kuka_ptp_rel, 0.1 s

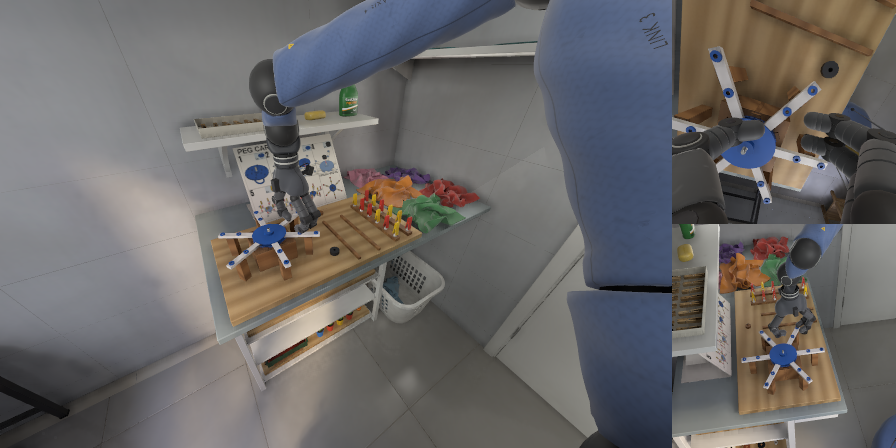R joints 132 16 -121 108 -61 32 -37, 692 8 137, 0 -1 -100, -80 -60 1, 44, tips 0 -34 159, 15 32 161, -15 32 160. Torso joints 482. Base. Head -10 35. Camera 143 -18 515, 81 -14 -58, -17 -99 0

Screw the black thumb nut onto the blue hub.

PTP_REL {A1 0.45, A2 2.46, A3 -0.78, A4 1.98, A5 -0.08, A6 -0.97, A7 -0.23}
GRIP(44.4)
